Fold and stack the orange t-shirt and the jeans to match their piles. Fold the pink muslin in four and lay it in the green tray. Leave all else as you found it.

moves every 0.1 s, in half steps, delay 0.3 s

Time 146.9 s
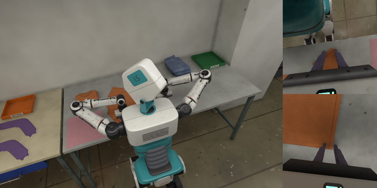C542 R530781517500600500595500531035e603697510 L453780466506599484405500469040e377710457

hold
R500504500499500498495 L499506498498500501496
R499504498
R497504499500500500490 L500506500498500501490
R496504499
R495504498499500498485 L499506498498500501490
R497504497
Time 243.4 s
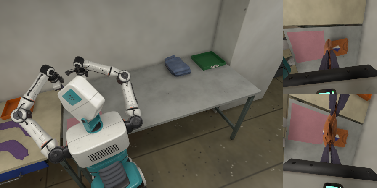C542 R377707507479595521465472589007e458675491 L346706495497596529462472588007e316679417

R498500501500500500500
R500500500
hold
hold
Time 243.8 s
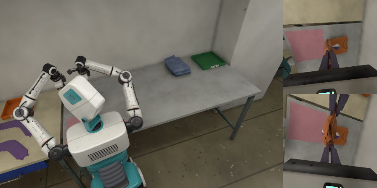C542 R380707509479595522467472590007e461675490 L348707497498596529464472589007e316679421

hold
hold
hold
hold
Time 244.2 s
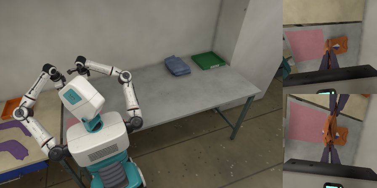C542 R380707509479595522467472590007e461675490 L348707497498596529464472589007e316679421

hold
hold
hold
hold
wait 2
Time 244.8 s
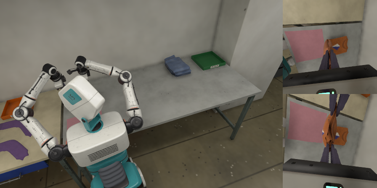C542 R380707509479595522467472590007e461675490 L348706497498596529464472589007e316679421

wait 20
R503514501 L503514501
R505530502497502499500 L505530502497502499500
R508544506497504497500 L507544508497504497500
R509552508497504497500 L506552513496504495500
R507552514497504497500 L505554515497504497500
R505550521 L503548522
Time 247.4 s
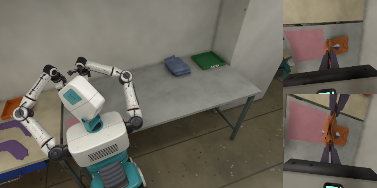C542 R380711509480596521468473591007e463678492 L349711497499596528465473590007e314682422

R500544532 L498542532499502498500
R493538541 L493538542e507514519
R487526549 L487528549503500501500
R484516552504500501500 L484516552507500502500
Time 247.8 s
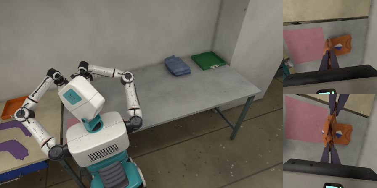C542 R382722513482596520469475592007e464683496 L350722502502596526466476591007e313688426

R483510555507500502500 L482510553507500502500
R481510555507502502500 L481508555507500502500
R482512557508502504500 L481512555508500504500
R481516555508500504500 L481516555510500503500
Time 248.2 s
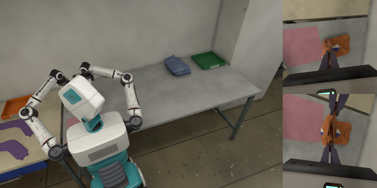C542 R379727524482596521469474591007e461686497 L347727513502596528467474591007e316690431

R480518553510500503500 L480518553510500503500
R481520549510502503500 L482520551508500504500e516510516
R486518539507502502500 L486518539507500502500e510506511
R490512527505500502500 L489512525505500502500
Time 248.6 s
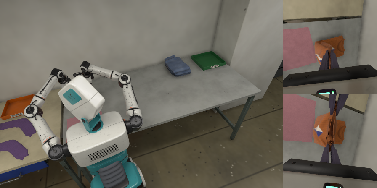C542 R375730536480595526470469590007e456689498 L343730525500594533467469589007e320693436

R494504513 L494506513
hold
R500500500 L500500500502500499500
hold
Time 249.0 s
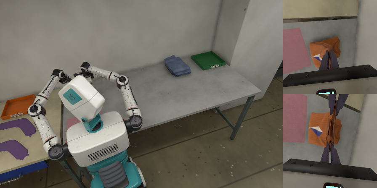C542 R372734543479593530471465589007e454692498 L340734532498593537468465588007e322694438

hold
hold
hold
hold
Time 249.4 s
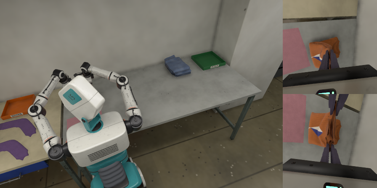C542 R372734543479593530471464589007e454692498 L340734532499593537467464587007e322694438

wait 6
R497510510502500499500 L497508510
R493520522 L493518522503500501500
R490532531504502499500 L490532531503500503500
R487536536504502501500 L487538536503500503500
R487542536504500501500 L487542536503498503500
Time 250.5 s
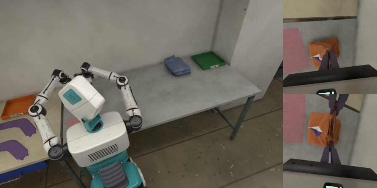C542 R371736546479593531470464588007e453693498 L339736534498593538467464587007e323695439

R487544536506500500500 L489542536503498503500
R488544534 L488544532505500502500
R490546531504500501500 L488546532505500502500
R489548529504500501500 L488548527504498501500
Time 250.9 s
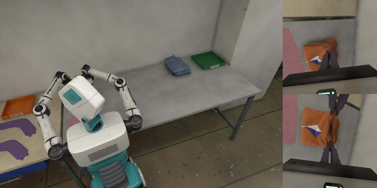C542 R369744552479592533471462588007e450697499 L336744541496592539467462586007e325699442

R490550527505500502500 L492550526504498501500
R491550522505500502500 L491550522505498502500
R492550520504500501500 L493550517505500502500e497520503
R493540515504498501500 L496540512504500501500
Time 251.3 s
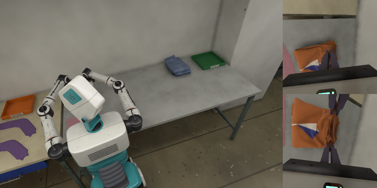C542 R366755560479591536471459586007e445704499 L334756548495591542467459585007e328707446

R494528508 L496526508
R499514504 L499514503
hold
hold
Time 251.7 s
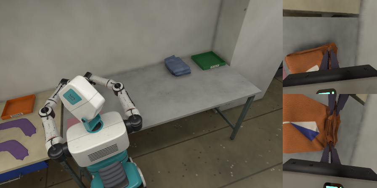C542 R364764563478590539470456585007e444709500 L333764551494589544467456584007e327710447

hold
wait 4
R499498504500500500511 L498496505500500500511
R497492510502500499521 L495490510503500501522
R495490510503500501500 L496490512
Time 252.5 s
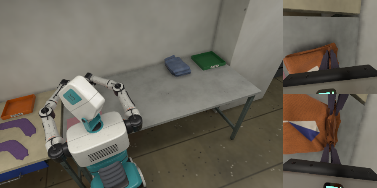C542 R364764563478590539470456585007e445709500 L333765551494589545467456584007e327711447

R496490512503500501532 L496490512503500501518
R496490514503502501500 L498490513503500501500
R496492512503500501540 L496490514504498501510
R496490512504500501540 L496490512
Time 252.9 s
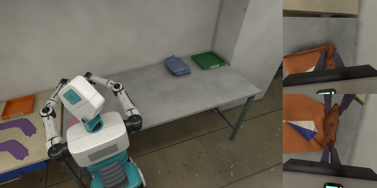C542 R364763565478589540470455584008e443709499 L332763553494589546467455583038e328711448

R496490512504500501540 L498492511503500501511
R496490512503500501521 L498492511
R495492510503500501500 L496492512503500501500
R498496505 L498494507
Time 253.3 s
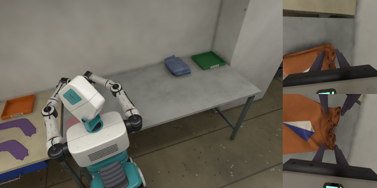C542 R363761568477588542471453583048e440709498 L331761556493588548467453582060e332710449

R499498503
hold
R500500500
hold
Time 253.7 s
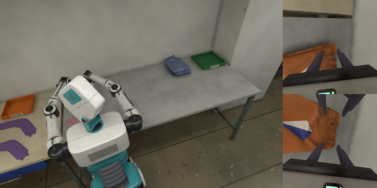C542 R362760569477587543471452583060e439709497 L331760557493587548467452581060e334710450

hold
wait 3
R504478492 L502478493
R508456480497500499497 L504456482497502499497
R515442465497496497500 L508442461494506500500
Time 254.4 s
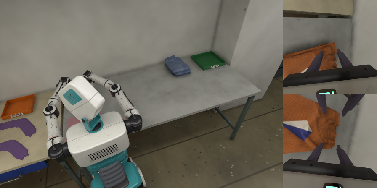C542 R362759569477587543471452583060e439709497 L331759557493587549467452581060e333710450

R523444450493492492492 L511442445491510503500
R533448436492486488500 L505448428486518507495e462456464
R538456421489482487495 L502458413481522507490
R544466413488482485500 L498468401481524507500
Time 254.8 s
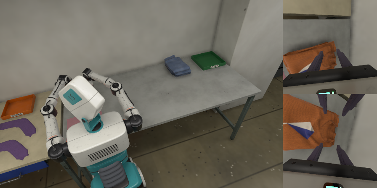C542 R365750564478588541468454583052e444702498 L332750552493588546470454583057e328704446

R542478407488482483497 L498476397481526507496
R538488407488480485500 L498488397481526507500
R536496409489478487500e537480502 L502496402483524506500
R535502412487478487500 L505502403482522504500e460492452
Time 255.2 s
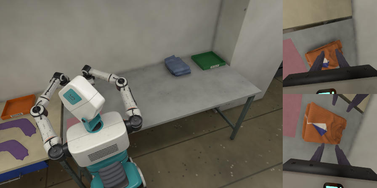C542 R373741547482593532454463581044e455694500 L332741533495593537487463592043e317697435

R533504410487478487496 L507504403482522502496e465492453
R531508411487478487500 L507508403482524502500e467498454
R531510411487478487497 L509510402484524501500e467504454
R533514410487478487500 L509512402484522501500e470506455
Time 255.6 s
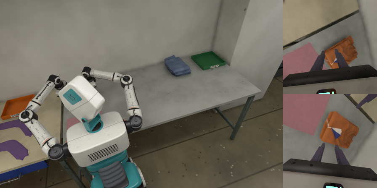C542 R381740527487596523438474574040e464691500 L332740511496596527505474596039e308696424

R532518409488478489500 L510518401484522501496e472508457
R532524409488478489500 L510526401482522502500e474512456
R529528412488478489497 L509528404484522501500e477512459
R522526429490482491500 L509526423485518501500
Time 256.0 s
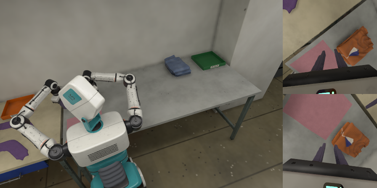C542 R388743508492599514425485564037e468691501 L334742490498599516521485596035e301697414

R517520452494488494500 L509520446489512499500
R511512475 L505512471
hold
R499502498497500499500 L500502500
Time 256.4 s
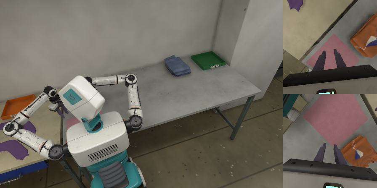C542 R394748491497600507416494553034e469692501 L336748472498600507535494593035e297699406

R498502501
hold
B499500500
B490500500
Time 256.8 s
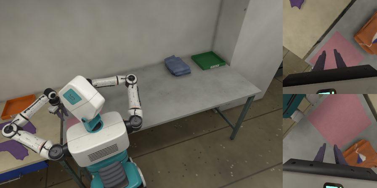C542 R395749489498600505415496552034e469692502 L336749470498600505536496593035e296700406

B476500500
B465500500
B464500500
B475500500
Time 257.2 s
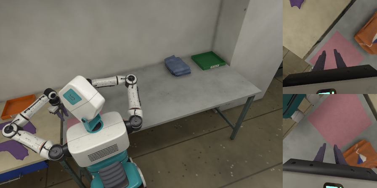C542 R396749487498600504415496552034e470692497 L337749468499600505536496593035e298700402

hold
hold
L499502503
hold
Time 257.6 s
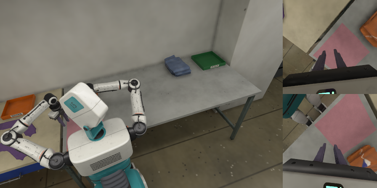C542 R401749474498600505415496552034e475692488 L343749455498600506536495593035e303700392

hold
hold
R506510481498498501500 L504510480498502501497
R511520458497496499497 L506520456497504499500
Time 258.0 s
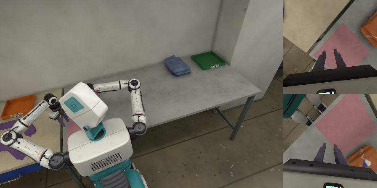C542 R401749475498600505415496552034e475692488 L343749456498600505536496593035e303700392

R513534440497494497500 L508534436497506497500
R516546429495494498500 L509546427495508498500
R518556428495494498500 L509556427493508498500
R518560435495494498500 L507560434493506498500
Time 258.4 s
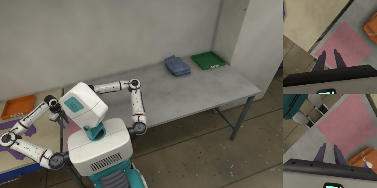C542 R402751471498600504414497551034e475693488 L343751451498600505538496593035e301701389

R514566442496494499500 L503566442496504499500e489524455
R512568449 L501568449497504499500
R510558463498498501500 L500556462498504501497
R506542475e490510501 L498542475
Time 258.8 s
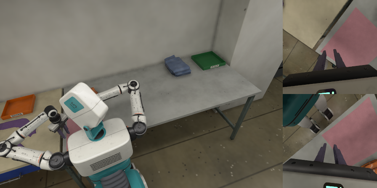C542 R406764455500600501411500547031e472698490 L345764434500600501543499590032e297709376

R502522489 L499522490500500500500
hold
L500500500
hold
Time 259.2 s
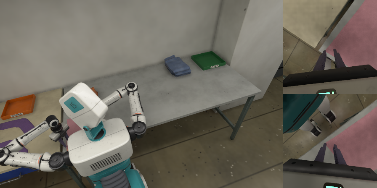C542 R408776447500600500411500545031e469701490 L345776427500600500545500589032e296713371

hold
hold
R502510499 L500510500
R502520499 L499520498
R502524499 L497524499
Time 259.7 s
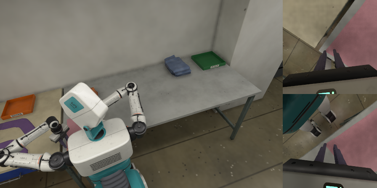C542 R408776447500600500411500545031e469701490 L345776427500600500545500589029e296713371

R501520497 L497520499
R501512497 L499512498
R500504500500498500500
hold
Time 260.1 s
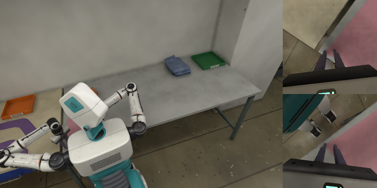C542 R408780447500600500411500545031e469703491 L345780427500600500545500589029e295715370

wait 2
R500502500 L500502500
R500504500 L501504502
R500504500 L500506500
R500504500500500500495 L500508500500500500497
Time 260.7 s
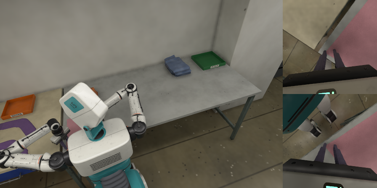C542 R408781447500600500410500544031e469704491 L345781427500600500545500589029e295715370

R498506501 L501506502
R496506501500500500490 L501506504500500500492
R494506502 L502506506
R495504504499500498496 L502506506498500501490
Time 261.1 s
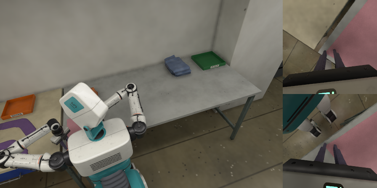C542 R408781447500600500410500545031e469704491 L345781427500600500545500589029e295715370

R495504504 L501506504497500499495
R497506503500500500495 L501506504499500498493
R497506503 L501506504500500500500
R497506503500500500494 L502506506500500500494
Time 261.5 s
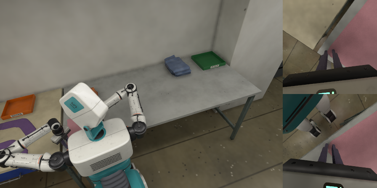C542 R407781447500600500411500545017e468704491 L345781428500600500545500589019e295715372

R493506504500500500494 L504506507500500500494
R491506503 L504506507
L503506508500500500495
R496506501499500498495
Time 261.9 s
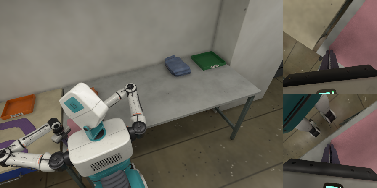C542 R406781448499600500411500545003e468704491 L346781429500600500545500589004e295715373

hold
R501504502 L500508500
hold
hold
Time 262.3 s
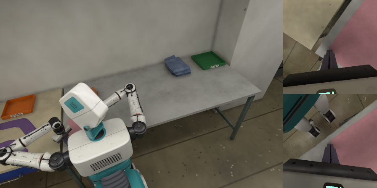C542 R405781448500600500411500545002e467704490 L346781430500600500545500589002e296715374

hold
R498488507500502500500 L498490507498498501500
R496472514500504500500 L494472515498494501500
R495458521500510500500 L493458522500490500500
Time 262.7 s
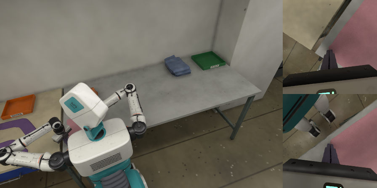C542 R405781448500600500411500545002e467705491 L346781430500600500545500589002e296715374

R493458523500514500500 L493458523500486500500
R495474516500510500500 L494474515500490500500
hold
L500500500
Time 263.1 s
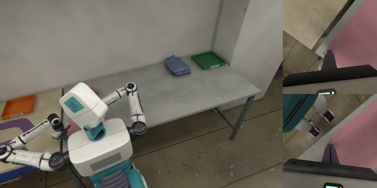C542 R404775452500600500413500550002e469702490 L345775433500600500540500592000e296713376

hold
R500500500 L500500500
L501502497500500500514
L506506492500504500500
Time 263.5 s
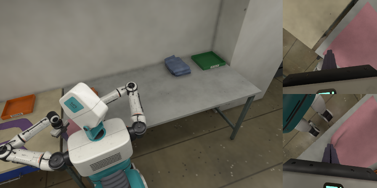C542 R404772453500600500415500552002e469701490 L345772435500600500537500593000e296712378

L511510488500506500540
L514516485500508500500
L514522485500510500524
L509526490500508500500
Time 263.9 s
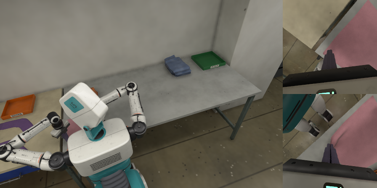C542 R404772453500600500415500552002e469701490 L346773433500600500539500592018e296712377

L504528494500504500500
L501524497500502500500
L502516499
hold
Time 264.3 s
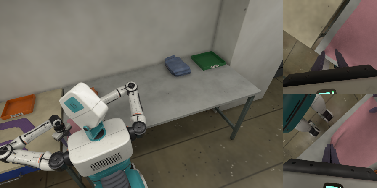C542 R404772453500600500415500552002e469701490 L348779431500600500544500590042e296714377

hold
hold
hold
L500504500
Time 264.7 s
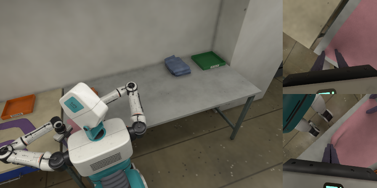C542 R404772453500600500415500552002e469701490 L348781431500600500544500590042e296715377

L500506500
L500508500
L500510500500502500496
L501508502
L501508504500500500490
L502506506
L502506506500500500497
L502506506
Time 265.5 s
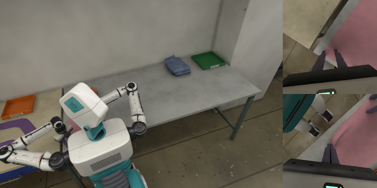C542 R404773453500600500415500552002e469701490 L348781431500600500545500589033e296715377

L503508503500500500495
L503508503
L503508503499500498496
L504508505
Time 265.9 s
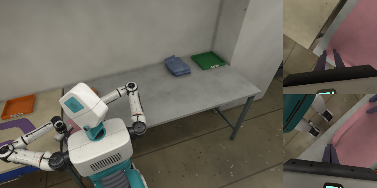C542 R404772453500600500415500552002e469701490 L349781432499600500545500589025e296715378

L502508506500500500495
L502506506
L502508506500500500495
L502508506
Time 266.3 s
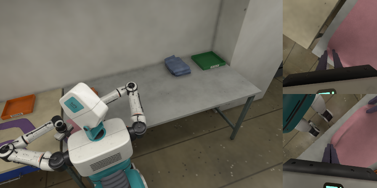C542 R404772453500600500415500552002e469701490 L349781433500600500545500589017e296715380

L504508505500500500494
L505508509500500500494
L505506509
hold
